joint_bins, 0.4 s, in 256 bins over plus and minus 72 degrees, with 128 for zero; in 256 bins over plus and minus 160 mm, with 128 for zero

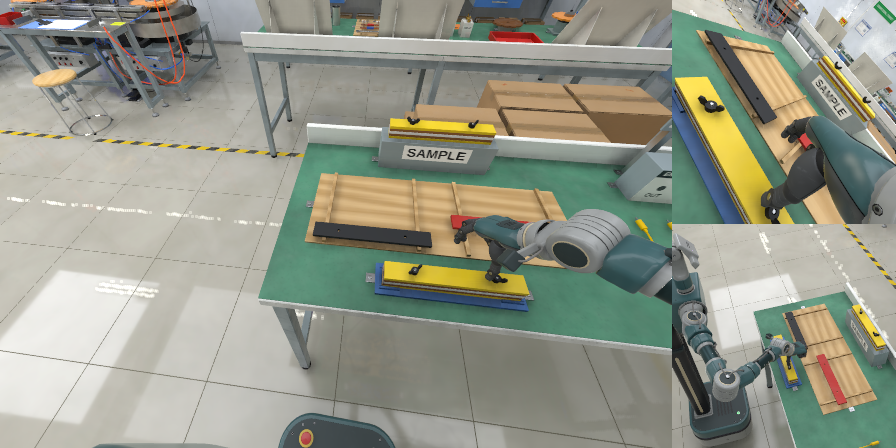R joints 75 77 -91 116 68 -40 17, 494 -243 64, 3 1 -100, 87 49 3, 85, tips 16 -6 124, 24 94 126, 6 95 125, -10 40 66, -22 39 60. Torso joints 663. Base. Camera 127 7 573, 62 10 -78, 16 -99 0

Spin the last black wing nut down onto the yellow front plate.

128 129 129 120 139 130 114 208 127 130 127 128 128 128 128 128 128 128 128 128 128 128 128 128 128 128 128
